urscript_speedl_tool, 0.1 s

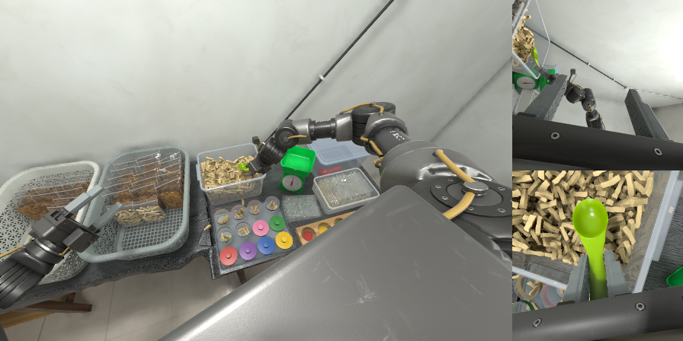R -16 664 519, -36 89 27, 73 9 68, 19. L -375 427 241, 49 0 87, 0 -100 0, 75. Base. Head -30 52. Camera 838, 0 79 62, 100 0 0

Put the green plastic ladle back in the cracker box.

speedl(in_tool([-0.036, 0.012, 0.069, -0.08, -0.41, 0.00]), a=5) # right
rq_move(229) # right
speedl(in_tool([0.000, 0.000, 0.000, 0.00, 0.00, 0.00]), a=5) # left
rq_move(82) # left
set_base([0.000, 0.000, 0.00])
set_head([0.00, 0.00])
